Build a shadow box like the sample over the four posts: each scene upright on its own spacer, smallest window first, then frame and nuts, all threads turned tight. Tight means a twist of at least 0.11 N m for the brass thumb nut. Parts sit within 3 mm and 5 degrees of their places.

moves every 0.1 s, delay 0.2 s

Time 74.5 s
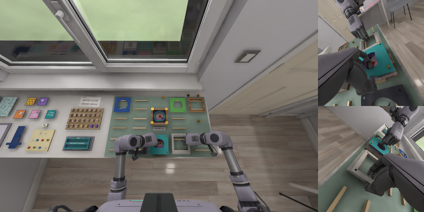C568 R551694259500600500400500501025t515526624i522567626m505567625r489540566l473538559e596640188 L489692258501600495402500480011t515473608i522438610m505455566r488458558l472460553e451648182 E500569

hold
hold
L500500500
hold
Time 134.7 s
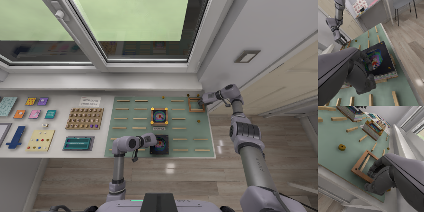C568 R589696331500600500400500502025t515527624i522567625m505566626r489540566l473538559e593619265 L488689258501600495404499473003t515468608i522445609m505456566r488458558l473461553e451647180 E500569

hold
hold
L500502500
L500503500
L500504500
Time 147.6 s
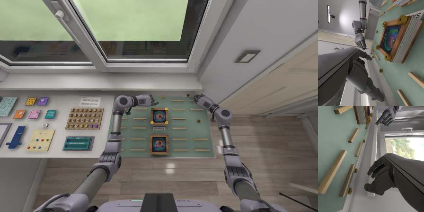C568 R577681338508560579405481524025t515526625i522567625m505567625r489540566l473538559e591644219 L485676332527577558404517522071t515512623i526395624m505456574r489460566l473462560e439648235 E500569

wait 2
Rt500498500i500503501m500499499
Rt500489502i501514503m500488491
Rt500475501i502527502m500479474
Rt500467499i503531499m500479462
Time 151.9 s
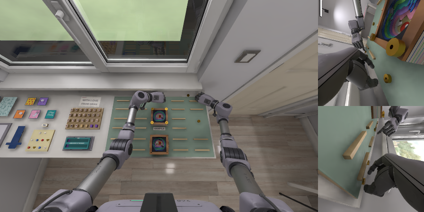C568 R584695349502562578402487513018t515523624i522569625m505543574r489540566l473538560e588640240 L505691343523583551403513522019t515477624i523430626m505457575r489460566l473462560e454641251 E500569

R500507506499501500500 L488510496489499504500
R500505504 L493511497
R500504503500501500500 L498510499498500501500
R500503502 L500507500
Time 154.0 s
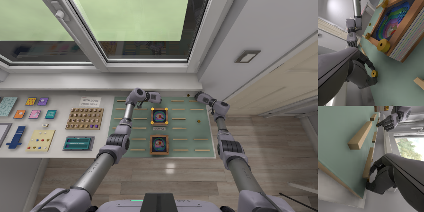C568 R584699353503562578402486515007t513531624i522563625m505543570r489540562l473538557e585637248 L498697340514593534402509518008t514471624i522439625m505456572r489460564l473462558e451638257 E500569

R493475481t502507498i499494498m500500497r500501497l500500498 L481472498t502494499i499507498m500500497r500500497l500500498
R487475470t502506498i499495498m500500497l500501498 L474470492t503495499i500506498m500500497l500500498
R480479463500499500500t502508498i499493498r500501498l500501498 L470472484t503494499i500507498m500500497r500499497l500499498
R473485457500495500500t502509498i499491498m500501498r500501498l500501498 L467479472m500500497
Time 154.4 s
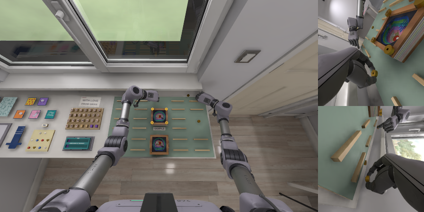C568 R583691348504563578402487515006t513532624i522562625m505543566r488541558l473538554e588641238 L492688340515593534402509518007t513470624i522440625m505456568r489460560l473462555e448639255 E500569

R470489454501491501500t502511497i499490497m500501498 L467487461t501493498l500499499
R470491454501489501500t503512497i499488496r500501499l500501499 L468492456m500499498r500499499l500499499
R470492455500488500500m500501499l500501499 L470493455
R469491455500487500500i499489496 L476496452
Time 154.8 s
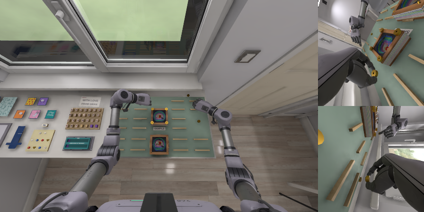C568 R571685329498562578401487508006t513532624i522561625m505544564r488542556l473539552e591644217 L479680327515593535402509518007t514470624i522440625m505456565r488459558l473461553e438645244 E500569

R469492454500487501500t503511497i499490497 L485499449i499508497
R470492454500487501500i499491497 L492500447t501492498i499509497r500499499l500499499
R469492455500487500500t503510497 L495501448t501491498m500500499
R468493457500487500500t503509497 L496501454t502489497i499510496
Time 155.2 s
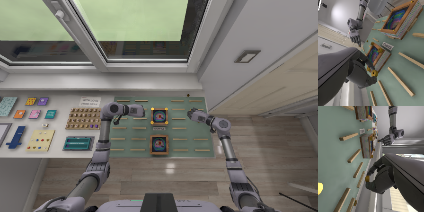C568 R557681310484562576401487490006t513532624i522561625m505545563r488543556l472540551e593644202 L470678306515593535402509518007t514470624i522440625m505455564r488458557l472461552e426649225 E500569

R467495458500487501500i499492497 L497501460t502491498i499509497r500500499l500500499
R465499460500487501500 L498501471t502495499i500505499
R462502463500488501500t502513496i499489496 L499501481m500500501r500501501l500501501
R462503466500488500500i499488496 L499500493m500500502r500501502
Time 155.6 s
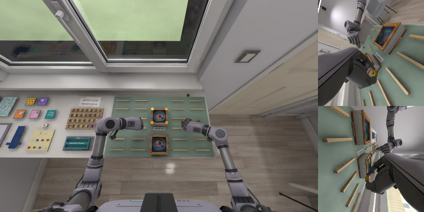C568 R543678292471562572405487473007t513531624i522561625m505545563r488543556l472540551e591643190 L468678287515593535402509518007t514470624i522440625m505455563r488457556l472460551e419649206 E500569

R462504467500488500500t503513496 L499500498t501496499i500505498m500500503r500501503l500501502
R465504470500490501500 L500500500m500501503l500500502
R469504474499493501500 Lr500500502l500500502
R478502481499496500500 Li500504499
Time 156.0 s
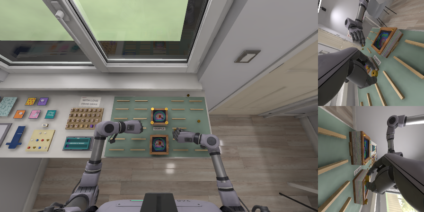C568 R527679277460562567410488458006t513532624i522561625m505545563r488543556l472540551e580645181 L468678284515593534402510518008t514470624i522440625m505456566r488458558l473461553e418648201 E500569

R487501489 Lt501494499i500506499
R494501495t503511497i499490496 Ll500500499
R497501498t503506499i500494498 Li500507498m500499499r500500499
Rt503505499i500495499 Lt501495499i500505498
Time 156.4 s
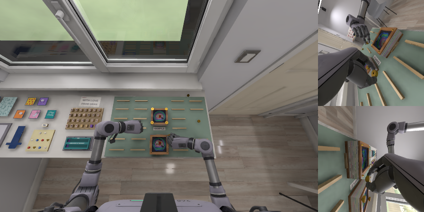C568 R518680270456563565412487454006t513532624i522561625m505545563r488543556l472540551e570645176 L468678284515593534402510518007t514470624i522440626m505456567r488458560l473461554e418648201 E500569

Rm500500501r500500501l500500501 Li500504498m500500501
Ri500495499m500499502 Lt501495499r500500501l500500501
Rt501506499
R500500500500500501500
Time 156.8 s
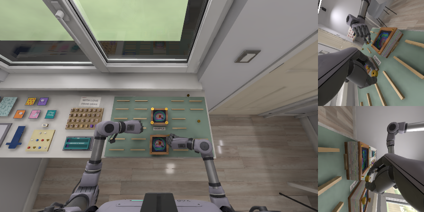C568 R518681269456563564413487453007t514531624i522562625m505545563r488543556l472540552e569645175 L468678284516593534402510518008t514471624i522440625m505456567r488458559l473461553e418648201 E500569

R497500501498500503500 Li500506499
R495501501497500505500 Lt501494499m500500499
R493502502496500505500 Lr500500499
R493503501497500504500m500500501r500499501l500499501 Lt501495499i500505498
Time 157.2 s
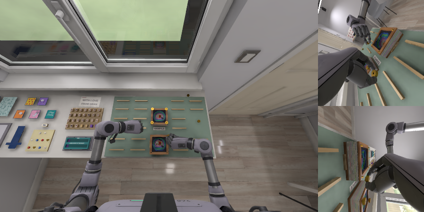C568 R517681269454562563413484454007t514531624i522562625m505544565r488543557l472540552e569645176 L468678284516593534402510518008t514471624i522440626m505456568r488458560l473461554e418648201 E500569

R495503501498500502500t501505499i500496499 Li500504498
R497504500r500499502 Lm500500501r500501501
R499504500m500500501
R500505500l500500501
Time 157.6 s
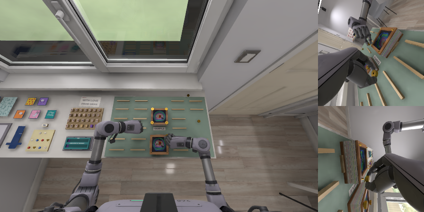C568 R514682270451563561414478454007t514531624i522562626m505544566r488542558l473539553e566646177 L468678284515593534402510518008t514470625i522440625m505456567r488458559l473461554e418648201 E500569

R500505501
R500504500t501504499m500500501
R500503500t500504499r500500501
hold
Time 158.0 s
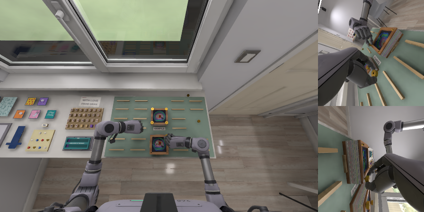C568 R514684270451563561414478454007t514531624i522562626m505544566r488541559l473539554e565647178 L468678284516593534402510518008t514470625i522439625m505456568r489459560l473461554e418648201 E500569

hold
hold
R500500500t501502499i500498499 L504500497
R500499500t501500500i500499500 L508501494
R500499500t500499500i500501500 L511501491
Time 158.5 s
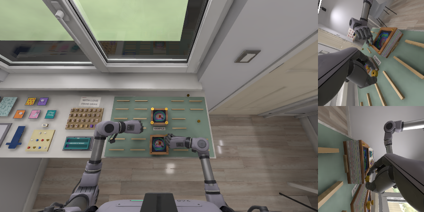C568 R514684270451563561414478454007t513531624i522562626m505544567r488541560l473539554e565647178 L468678284515593534402510518008t514470625i522439625m505456568r489459560l473461554e418648201 E500569

R500498500i500501500 L512501491
R500492501t500499500i500501500 L512501490
R503486503t500499500i500502500 L512501491
R512486514500501500500t500495500i500505500m500500501 L512501491
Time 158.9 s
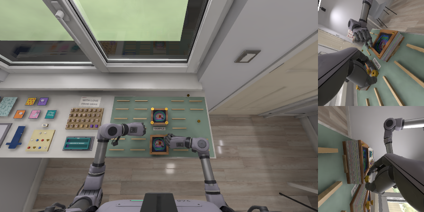C568 R514684270452563561414478454009t513530624i522564626m505544567r488541560l473539554e565647178 L472679280515593534402510518008t514470625i522439625m505456568r489459560l473461554e422649198 E500569

R523488527500504500500t501493500i501506500m500500504r500499503l500499503 L513502490
R530494536501507499500m500499505r500499504l500499504 L514501490
R531499539501510499500t501497500m500500505r500499505l500499504 L513501490
R531502540501512499500t501499500m500500503l500499503 L512502490
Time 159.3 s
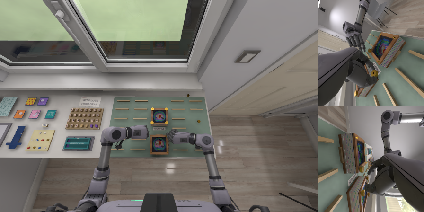C568 R521678278454563563412478457017t514524624i522569626m505544570r489541562l473538555e572647182 L478679276515593534402509518008t514470625i522439625m505456568r489459560l473461554e428650193 E500569

R531502540501512498500t501500500 L512501491
R532502540501512498500m500500501r500500501l500500501 L510501492
R531502540501512498500 L507501495
R529505542501512498500 L504501497
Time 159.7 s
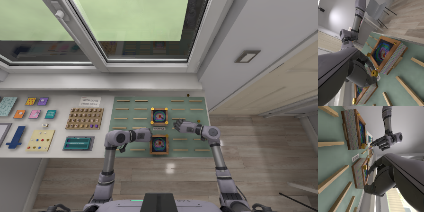C568 R535679295466563570406480472019t515523624i523570626m505544574r489540566l473537559e581647192 L483680272515593534402510518008t514470625i522439625m505456568r489459560l473461554e435650188 E500569

R527507543501512498500 L502500498t500495499i500505499
R525509545501512498500
R523511545501512498500
R522512545501512498500
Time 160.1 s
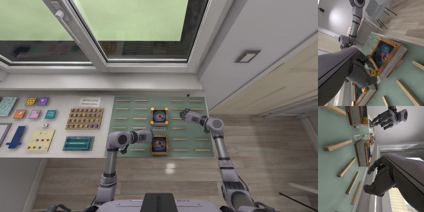C568 R548681313479563575402482488019t515523624i523570626m505544574r489540566l473538559e585647203 L484680270515593534402509518008t514470624i522439625m505456568r489459560l473461554e438649186 E500569

R522512545501512498500
R522512543
R520514541500503499500
R514516536 Lt501496499i500504499
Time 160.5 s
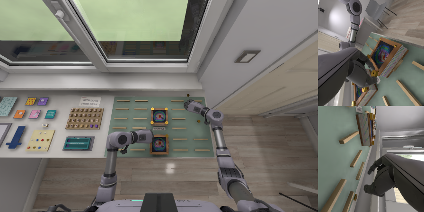C568 R558686332493562578401485503019t515523624i523570626m505544574r489540566l473538559e584647217 L484680270515593534402509518007t513470624i522439626m505456568r489459560l473461554e438649186 E500569

R506517528 Lt501497499m500500501r500500501l500501501
R502515518 L500500500t501498499i500503499
R501509510 Lm500500502r500500501l500501501
R501505505 Lt501496499i500505498m500500501
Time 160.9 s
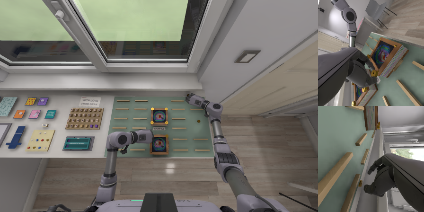C568 R564692346494562578401485504019t515523624i523570626m505544574r489540566l473538559e581645233 L484680271515593534402509518008t513470624i522439626m505456568r489459561l473461555e438649186 E500569

Lt501495499
R500501501 Lt501493499i500506499m500500499r500500499l500499499
Li500506499m500500498r500499498
Lm500500497l500499498
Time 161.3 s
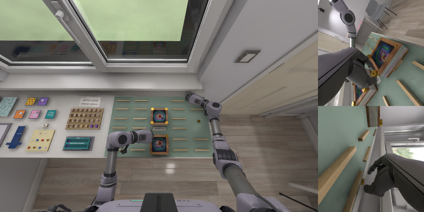C568 R564694348494562578401485505019t515523624i523570626m505544574r489540566l473538559e580644238 L485680271515593534402510518008t514471624i522440625m505456569r489459561l473462555e438650187 E500569

Lt501495499i500505498
L500500500499500500500t501496499i500504498m500500499
R499503503 L503500500497500499500m500500501l500500501
R499505506 L506500501496500498500r500501501
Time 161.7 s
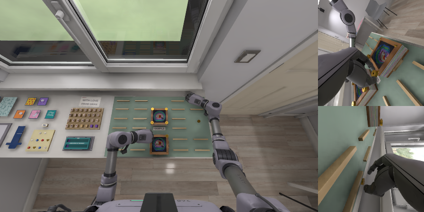C568 R564694348494562578401485505019t515523624i523570626m505544574r489540566l473538559e580643238 L485680271516593534402510518007t514470624i522440626m505456567r488458559l473461553e438649187 E500569

R499506509 L508502501495500497500
R499507510 L508503501495500498500
R499508509 L506504501t501495499i499506499
R500507507 L503504500r500499499
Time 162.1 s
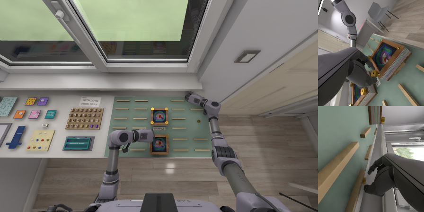C568 R564696351494562578401485505019t515523624i523570626m505544574r489540566l473538559e579643241 L487681271518594528403514518008t514470624i522440625m505456568r489459560l473461554e441650189 E500569

R500506504 L501505499m500500499l500500499
R499504503 L500505500i500504498
L500505500
R500501501 L500504500t502493499m500500501r500501501l500500501
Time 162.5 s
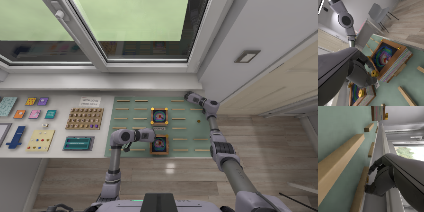C568 R564699353494562578401485505019t515523624i523570626m505544574r489540566l473538559e577641246 L489683271518595527403514517008t513471624i522440626m505456567r488458559l473461554e443650189 E500569

Li500505499
L500501500
hold
R500501500500500501500
hold
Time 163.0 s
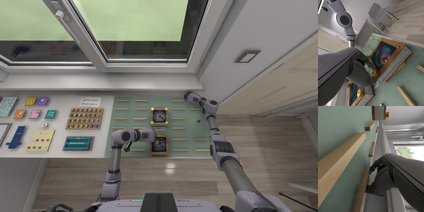C568 R563699354494562578401485505019t515523624i523570626m505544574r489540566l473538559e577640247 L489684271518594527403514517007t514470625i522439626m505456568r489459560l473461555e443650189 E500569

R500500500
Rt501501500i500498500 Lt501496499i500504499
Rt501504500i500495500 Lt501499500i500501500
Lt500501500i500499500
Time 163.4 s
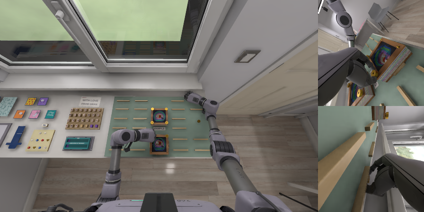C568 R563699354494562578401484505019t514523624i523570626m505544574r489540566l473538559e577640247 L489684271518594527403514517007t514470625i522440626m505456568r489459560l473461555e443650189 E500569

R500501501t501504500i500495500
Rt500504500i499495500 Lt500501500i500499500
Lt500501500i500499500
Rt501504500 Lt500503500i500497500
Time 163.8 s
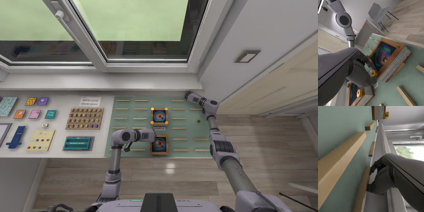C568 R564700354494562578401484505012t515527624i522564626m505544574r489540566l473538559e577640248 L489684271518595527403514517009t513471625i522438626m505456568r489459560l473461555e443650189 E500569

Rt501502500i500496499 Lt501506500i501493500m500500502r500500502l500501501
Rt501507498i499491497m500500498r500500498l500500499 Lt501508500i501491500m500500504r500501504l500501503
Rt501508497i499489496m500500497r500500497l500500497 Lt501508500i501491500m500500505r500501504l500501504
Rt500505499i499494498m500500497r500500497 Lt501505500r500500503
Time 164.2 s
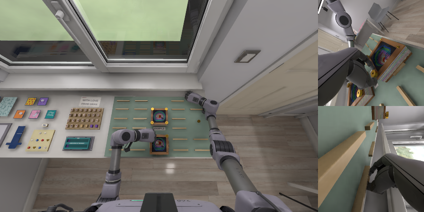C568 R563700354494562578401484505008t515530624i522562626m505544574r489540566l473538559e577640248 L489684271518595527403514517016t514476625i522433626m505456569r489459561l473461555e443650189 E500569

Ri500494498m500500497r500500497l500500498 Lm500500502r500500502
Rt501505499m500500497r500500497l500500498 Li500499500m500500501
Rm500500497r500500497l500500498 Lm500500501l500500501
hold
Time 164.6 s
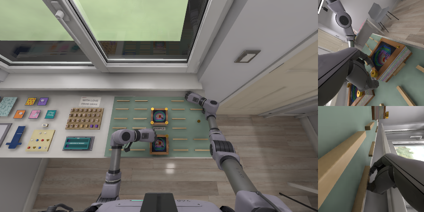C568 R563700354494562578401484505007t514530624i522560625m505544570r489540562l473538556e577640248 L489684271518595527403514517026t515482625i523426626m505456573r489460565l473462559e443650189 E500569

Rm500500497r500501498l500501498 L500499500
R500500499
L500499500
L500498499
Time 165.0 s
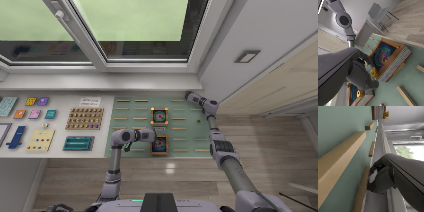C568 R563700354494562578401484505007t514530624i522561625m505544567r488541559l473538554e577640248 L489684271518594527403514517026t515482625i523426626m505456574r489460566l473462560e443650189 E500569

L499492500
R500500500t501506499i499495499m500501499r500501499l500501499 L497487500
R500495500t502506499i500494499 L486484500497500501500
R499489498t502507498i500494498r500501499l500501499 L475486499493501503500
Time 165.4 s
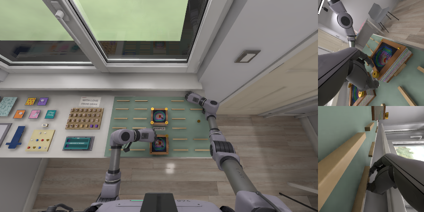C568 R563699354494562578401484505008t514529624i522560625m505544566r488541559l473539553e577640247 L488682271518595527403514518026t515482625i523426626m505456574r489460566l473462560e443650189 E500569

R497480491t501502499i500497499 L466490500490502505500
R495475481m500500501 L463496501487502507500
R492475468t500504500i499495499r500499501l500499501 L463499500486502508500
R488479459t501507499i500493498 L468499500488501507500
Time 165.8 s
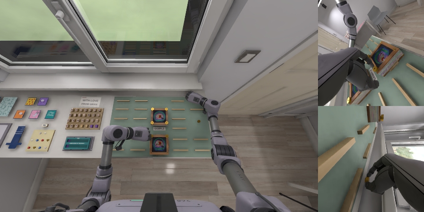C568 R563693351494562578401485505005t515531623i521558625m505545565r488542557l472540552e578642243 L477677270514598516402511518026t515482625i523426626m505456574r489460566l473462560e431651195 E500569

R485484451500497500500t501508498m500500499r500500499l500500499 L476499500491501505500
R484489447500494500500t500497501i501507502m500499508r500498507l501498506 L485500500494501503500
R484491446501492500500r500498508l500499507 L494500500
R484492447501491501500m500499507l500499505 L499500500499500501500
